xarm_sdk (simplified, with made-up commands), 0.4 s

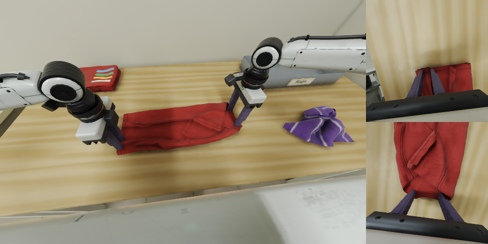R 446 -265 15, 0 0 -100, 100 0 0, 75. L 371 194 23, 0 0 -100, 100 -1 0, 24. Base. Head -7 54. Camera 142 -9 433, 58 -7 -81, -12 -99 0
right.set_servo_cartesian([446.3, -265.0, 14.9, 179.9, -0.1, 90.0])
right.set_gripper_position(496)
left.set_servo_cartesian([370.7, 194.2, 23.3, 179.9, -0.1, 89.7])
left.set_gripper_position(161)
base.move(0.0, 0.0, 0.0)
head.move(-6.9, 54.4)

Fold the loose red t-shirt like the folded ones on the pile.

right.set_servo_cartesian([446.4, -265.1, 13.8, 179.9, 0.0, 90.0])
left.set_servo_cartesian([382.2, 193.0, 23.4, 179.9, -0.1, 89.6])
base.move(-0.2, 0.0, 0.0)
head.move(-6.7, 54.3)
